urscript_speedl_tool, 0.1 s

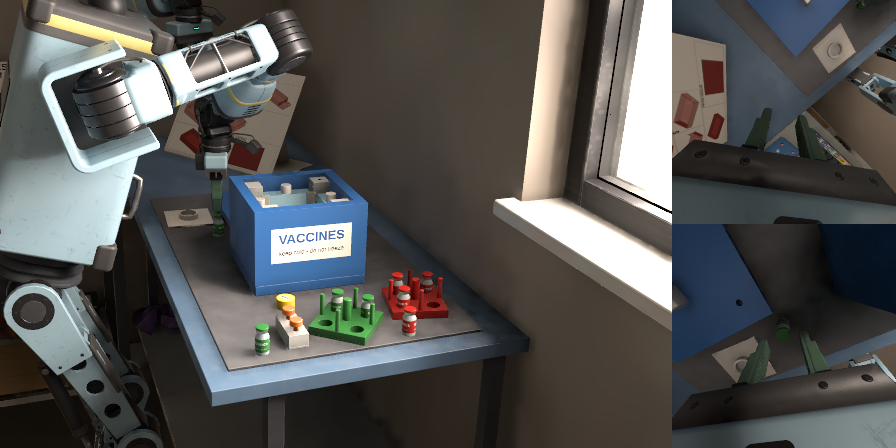R -245 627 1745, 0 100 0, 10 0 -100, 42. L -343 396 2035, 0 100 0, -62 0 -79, 34. Base. Camera 715, 1 36 93, 100 -3 0

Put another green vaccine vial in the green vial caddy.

speedl(in_tool([0.004, -0.011, 0.055, 0.02, 0.08, 0.08]), a=5) # right
rq_move(157) # right
speedl(in_tool([0.000, 0.000, 0.000, 0.00, 0.00, 0.00]), a=5) # left
rq_move(175) # left
set_base([0.000, 0.000, 0.00])
